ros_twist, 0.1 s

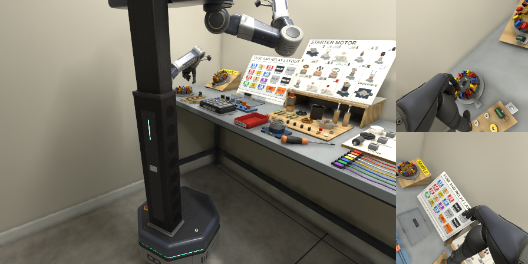R 462 -372 1237, 0 0 -100, 100 0 0, 96, tips 15 -12 123, 21 106 124, 4 106 125, -13 107 122, -28 104 102. L 443 157 964, 0 5 -100, -48 -87 -4, 33, tips 16 -13 113, 16 -79 110, 7 -44 74, -10 -40 66, -22 -39 60. Base. Camera -862 -655 1267, 79 46 -40, 50 -87 -1

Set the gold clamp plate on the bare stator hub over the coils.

right_twist: {linear: {x: 0.000, y: 0.000, z: 0.000}, angular: {x: 0.00, y: 0.00, z: 0.00}}
right_gripper: {position: 0.096}
right_thumb: {thumb_x: 0.000, thumb_y: 0.000, thumb_z: 0.000}
right_index: {index_x: 0.000, index_y: 0.000, index_z: 0.000}
right_middle: {middle_x: 0.000, middle_y: 0.000, middle_z: 0.000}
right_ring: {ring_x: 0.000, ring_y: 0.000, ring_z: 0.000}
right_little: {little_x: 0.000, little_y: 0.000, little_z: 0.000}
left_twist: {linear: {x: -0.048, y: -0.043, z: -0.006}, angular: {x: -0.03, y: 0.03, z: -1.33}}
left_gripper: {position: 0.021}
left_thumb: {thumb_x: 0.001, thumb_y: -0.022, thumb_z: -0.002}
left_index: {index_x: 0.000, index_y: 0.000, index_z: 0.000}
left_middle: {middle_x: 0.000, middle_y: 0.000, middle_z: 0.000}
left_ring: {ring_x: 0.000, ring_y: 0.000, ring_z: 0.000}
left_little: {little_x: 0.000, little_y: 0.000, little_z: 0.000}
cmd_vel: {linear: {x: 0.000, y: 0.000}, angular: {z: 0.00}}
